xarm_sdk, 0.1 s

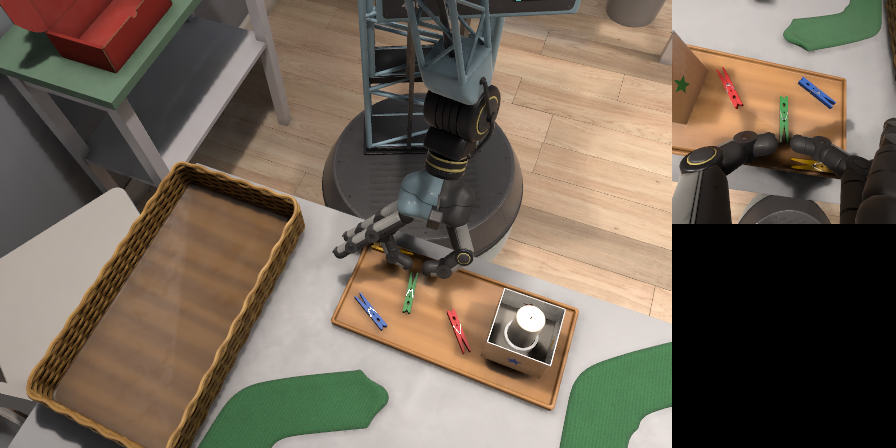R 604 -60 36, 53 -22 -82, -26 -96 9, 14, tips 0 -20 158, 30 125 157, 0 18 160, -30 123 159. Camera 1000 -106 889, -49 -9 -87, -3 100 -9
arm.set_servo_cartesian([603.8, -59.6, 35.6, 174.1, -34.6, -12.0])
arm.set_gripper_position(80)
arm.move_thumb(0.0, -20.1, 158.0)
arm.move_index(30.3, 124.6, 157.1)
arm.move_middle(0.0, 17.6, 160.4)
arm.move_ring(-30.3, 122.9, 158.7)

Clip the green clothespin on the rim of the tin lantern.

arm.set_servo_cartesian([603.3, -60.0, 35.5, 174.0, -34.5, -11.7])
arm.set_gripper_position(81)
arm.move_thumb(0.0, -20.3, 158.1)
arm.move_index(30.3, 125.3, 156.1)
arm.move_middle(0.0, 17.4, 160.4)
arm.move_ring(-30.3, 125.4, 156.2)
